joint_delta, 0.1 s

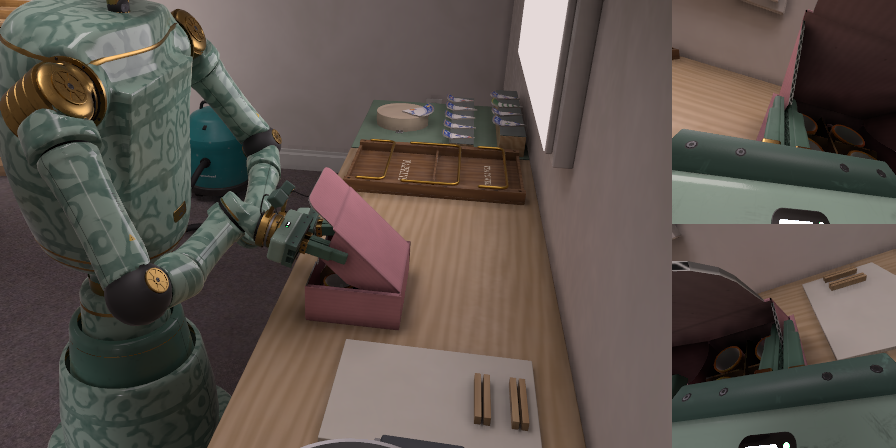R joints 46 30 -84 118 -1 -107 -55, 497 -95 139, 97 -4 -26, -6 -100 -5, 2. L joints 39 23 -88 99 -30 -105 -43, 489 80 105, 100 7 6, 7 -100 5, 2. Torso joints 293. Base. Camera 672 -1102 726, -16 88 -46, 98 18 0

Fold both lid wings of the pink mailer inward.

R500496503499507498496512 L502500497502502501493498 B500500500
